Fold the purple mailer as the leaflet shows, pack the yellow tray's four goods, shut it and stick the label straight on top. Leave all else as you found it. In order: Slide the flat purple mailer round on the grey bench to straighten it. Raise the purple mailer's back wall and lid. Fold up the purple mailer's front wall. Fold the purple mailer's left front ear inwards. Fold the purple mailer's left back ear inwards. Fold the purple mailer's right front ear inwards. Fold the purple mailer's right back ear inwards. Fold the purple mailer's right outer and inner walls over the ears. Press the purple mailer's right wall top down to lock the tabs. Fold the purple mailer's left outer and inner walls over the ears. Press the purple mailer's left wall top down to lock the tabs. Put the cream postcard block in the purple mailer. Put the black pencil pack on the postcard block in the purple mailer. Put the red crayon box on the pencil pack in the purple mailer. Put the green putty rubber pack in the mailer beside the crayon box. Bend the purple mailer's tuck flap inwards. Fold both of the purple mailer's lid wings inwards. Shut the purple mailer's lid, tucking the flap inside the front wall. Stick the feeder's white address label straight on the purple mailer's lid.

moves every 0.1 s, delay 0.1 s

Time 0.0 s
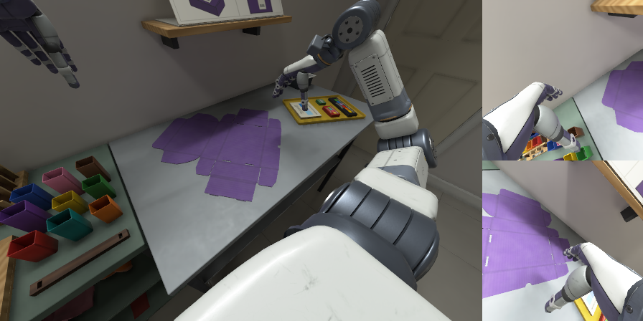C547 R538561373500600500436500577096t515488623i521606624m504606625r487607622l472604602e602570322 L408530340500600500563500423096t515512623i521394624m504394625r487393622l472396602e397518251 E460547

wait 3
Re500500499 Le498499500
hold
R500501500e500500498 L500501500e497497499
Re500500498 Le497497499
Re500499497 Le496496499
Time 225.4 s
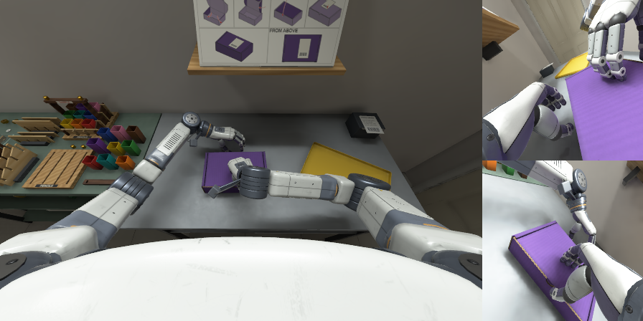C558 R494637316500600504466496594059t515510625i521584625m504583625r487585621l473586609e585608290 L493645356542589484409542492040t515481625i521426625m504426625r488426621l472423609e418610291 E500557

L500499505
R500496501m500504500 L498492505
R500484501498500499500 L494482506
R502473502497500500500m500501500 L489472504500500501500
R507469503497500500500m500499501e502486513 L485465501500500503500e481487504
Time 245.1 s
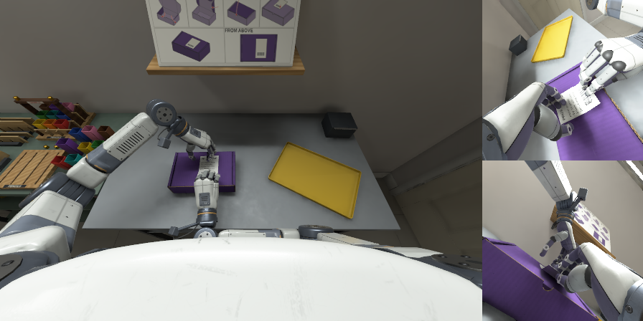C558 R466634317498552585491415552000t515541623i521551625m504550625r488546620l472549609e553631261 L460632336486599490402485490040t515481625i521426625m504426625r488426621l472423609e388595283 E500557

L500513500
L500510500
L499505500m500498501
L498501500i500499501
L498496497i500498501m500497502
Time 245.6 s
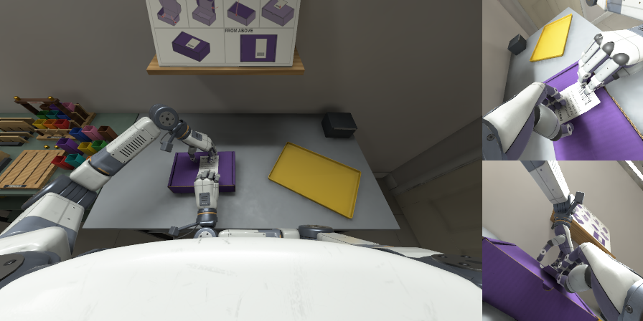C558 R466634318498552585491415552000t515540623i521551625m504550625r488546620l472549609e553631261 L460636336487599490401486490039t515481625i521427625m504428624r488426621l472423609e388597282 E500557

L499490492m501497502
L500489487
L501492482m500501500
L501500483
L500507491
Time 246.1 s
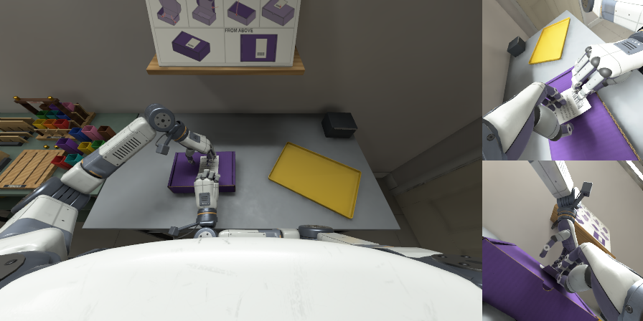C558 R466634317498552585491415552000t515540623i521551625m504550625r488546620l472549609e553631261 L460632330486599490402486490041t515481625i521425626m504425626r488426621l472423609e386596280 E500557

L499512497
L500514500
L500511500
Li500499500
Lm500497501
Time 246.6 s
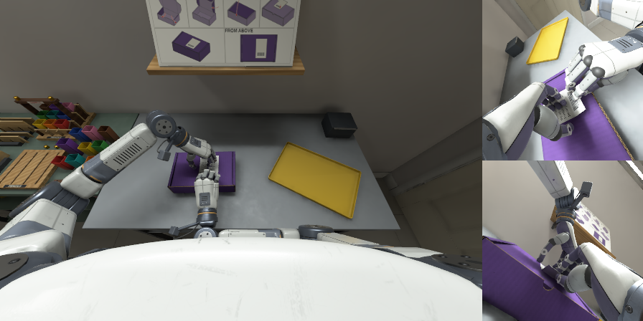C558 R466635318498553585491415552000t515540624i521551625m504550625r488548620l472549609e553631261 L460636329488599490401487490039t515481625i521428625m504428624r488426621l472423609e385597278 E500557

L498507500
Li500497501
Rt499512496i499493497m501496498 Lm500496502
Rt500504499i500498499m500499499r500499500 Li500496501m500495502
R500498499t500499500i500501500m500501500r500501500l500501500
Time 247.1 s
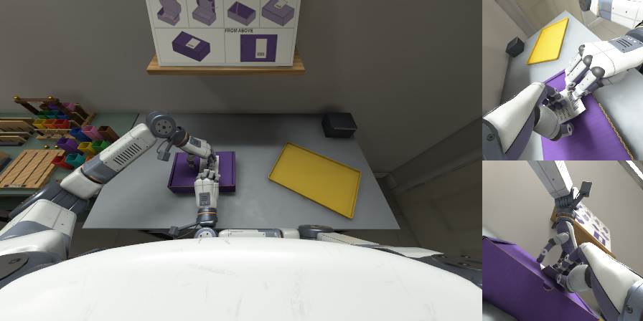C558 R466634318498553585491415552000t515540624i520551625m504550625r488548621l472549609e553631261 L460636329488599490401487490039t515481625i521427625m504428624r488426621l472423609e385597278 E500557

Rt500497500i500504500m499504500r500503500l500504500 Lm500495502
Rt500496499i500506500m500506500r500505500l500505500 Li500496500m499494502
Rt499490500i500512501m500512501r500514501l499515501 Li500495500
Rt499489500m500511501l500512500 Lm499493503
Rt499490500r500510500
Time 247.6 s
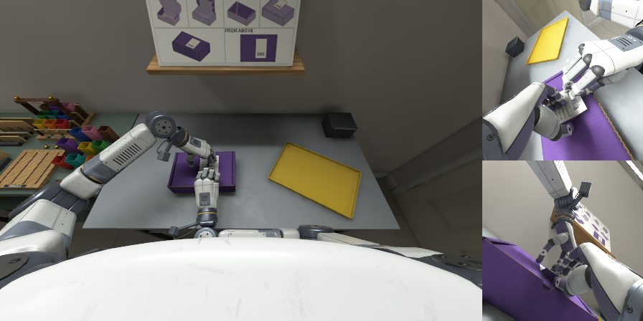C558 R466634318498552585491415552014t516531624i521560625m504559625r487558621l472560609e553631261 L460636329488599491401487490040t515481625i521426625m504427624r488426621l472423609e385597278 E500557

Rm500503500r500505500l500504500 Li500496501
Rl500503500 Lm499493503
Rt498495500 Lm499492503
Rt498495500 L499507500
hold
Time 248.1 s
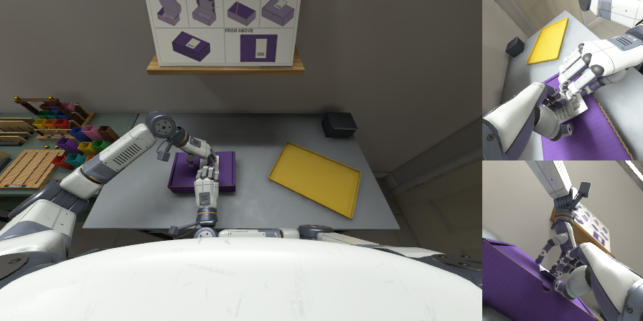C558 R466634318498552585491415552022t516527624i521564626m504564625r488565621l473567609e553631261 L460636329488599491401487490041t515481625i521425625m504427624r488426621l472423609e385597278 E500557

R500500499
Rt498495501 Lm500491504
hold
R500501499
Lm500490504
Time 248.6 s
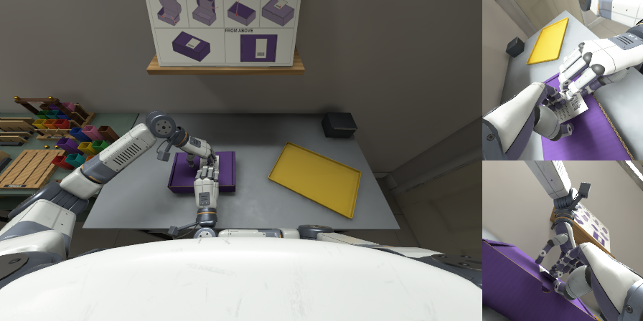C558 R466633318498552585491415552024t515525624i521564626m504564625r488565621l473567609e553631261 L460636329488599491401487490041t515481625i521425626m504427625r488426621l472423609e385597278 E500557

R500500500t499498501
Li501498500m499489503
R500500500t499499500 Li501499500
R500500500t499500500
Rt500501500 Lm499488503
Rt501504500 Li500500501
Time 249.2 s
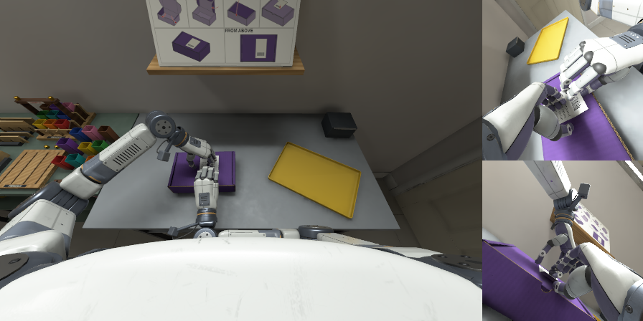C558 R466633317498552585491415552025t514524625i521564626m504564625r488565621l473567609e553631261 L460636329488599491401487490041t515481625i521424626m504427625r488426621l472423609e385597278 E500557

Rt501505500 Li500501500
Lm499487503
hold
Li500501500
hold
